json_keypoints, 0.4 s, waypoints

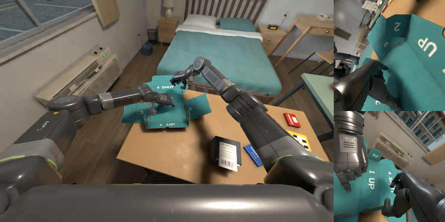R 636 -73 886, 4 4 -100, 45 89 5, 19, tips 17 22 106, 17 70 108, 6 43 74, -10 40 66, -22 39 59. L 520 9 812, 25 5 -97, -21 98 -1, 72, tips 15 13 123, 15 -105 124, 7 -43 74, -10 -40 66, -22 -39 59. Base. Head 0 54. Camera 70 1 1411, 57 0 -82, 0 -100 0
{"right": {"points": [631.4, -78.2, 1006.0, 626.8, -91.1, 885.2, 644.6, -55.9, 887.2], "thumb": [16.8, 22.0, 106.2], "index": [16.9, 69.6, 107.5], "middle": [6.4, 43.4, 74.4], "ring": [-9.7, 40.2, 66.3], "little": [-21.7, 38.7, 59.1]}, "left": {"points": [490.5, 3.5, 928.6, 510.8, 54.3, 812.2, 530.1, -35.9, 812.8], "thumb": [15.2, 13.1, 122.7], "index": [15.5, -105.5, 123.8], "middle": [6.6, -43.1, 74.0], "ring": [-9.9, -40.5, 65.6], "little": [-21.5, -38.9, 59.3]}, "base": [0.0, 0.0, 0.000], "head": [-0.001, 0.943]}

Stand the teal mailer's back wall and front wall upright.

{"right": {"points": [643.3, -121.1, 1002.6, 635.2, -136.0, 882.6, 650.6, -106.9, 882.5], "thumb": [16.7, 28.1, 104.4], "index": [18.0, 63.1, 105.5], "middle": [6.4, 43.4, 71.4], "ring": [-9.7, 40.2, 63.3], "little": [-20.7, 39.7, 57.1]}, "left": {"points": [489.4, 5.5, 912.9, 509.9, 49.3, 796.4, 525.9, -26.7, 796.5], "thumb": [19.2, -8.9, 127.7], "index": [18.0, -91.7, 127.7], "middle": [6.6, -43.1, 74.1], "little": [-21.6, -39.0, 59.7]}, "base": [0.0, 0.1, 0.000]}
